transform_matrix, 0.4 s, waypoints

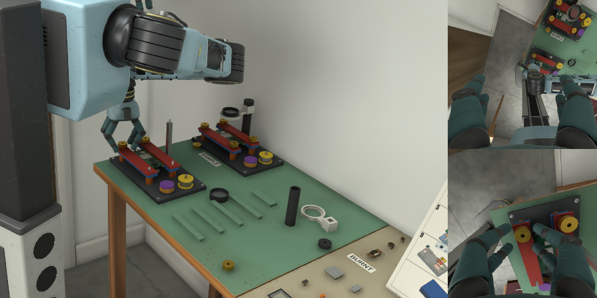R 331 56 67, 0 0 -100, 81 -58 0, 33, tips 19 -24 131, 19 24 131, -19 24 131, -19 -24 131. L 398 108 438, 0 0 -100, 0 -100 0, 112, tips 19 66 131, 19 -66 131, -19 -66 131, -19 66 131. Base. Camera -737 -825 759, 79 42 -45, 50 -86 8
right matrix: 0.583 0.813 0.004 0.331 0.813 -0.583 0.001 0.056 0.003 0.003 -1.000 0.067; gripper: 0.033; thumb: 0.019 -0.024 0.131; index: 0.019 0.024 0.131; middle: -0.019 0.024 0.131; ring: -0.019 -0.024 0.131
left matrix: 1.000 0.001 -0.002 0.398 0.001 -1.000 -0.001 0.108 -0.002 0.001 -1.000 0.438; gripper: 0.112; thumb: 0.019 0.066 0.131; index: 0.019 -0.066 0.131; middle: -0.019 -0.066 0.131; ring: -0.019 0.066 0.131
base: 0.000 0.000 0.000

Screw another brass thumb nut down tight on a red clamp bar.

right matrix: -0.479 0.878 0.000 0.343 0.878 0.479 0.003 0.050 0.003 0.001 -1.000 0.067; ring: -0.019 -0.023 0.131
left matrix: 1.000 0.001 -0.002 0.397 0.001 -1.000 0.000 0.108 -0.002 0.000 -1.000 0.438
